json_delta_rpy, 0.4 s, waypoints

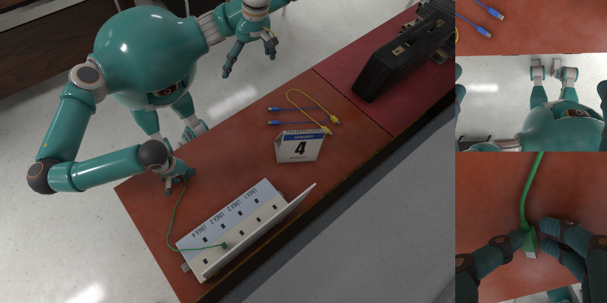R 484 -119 23, -4 22 -97, -49 -86 -17, 13, tips 0 -14 144, 12 16 147, -12 16 147. L 404 171 305, 0 0 -100, 0 -100 0, 126, tips 0 75 145, 12 -74 147, -12 -74 147. Base. Camera 839 -189 844, -38 27 -89, 54 84 2

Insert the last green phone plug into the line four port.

{"right": {"position": {"x": 3.2, "y": 6.5, "z": -7.0}, "rotation": {"roll": -4.4, "pitch": 2.5, "yaw": -0.1}, "grip": 0.14, "thumb": {"thumb_x": 0.0, "thumb_y": -5.5, "thumb_z": 2.2}, "index": {"index_x": 0.0, "index_y": 0.0, "index_z": 0.4}, "middle": {"middle_x": 0.0, "middle_y": 0.8, "middle_z": -0.8}}, "left": {"position": {"x": 0.7, "y": 0.2, "z": -0.3}}, "base": {"forward": -0.1, "left": 0.0, "turn_left": 0.0}}
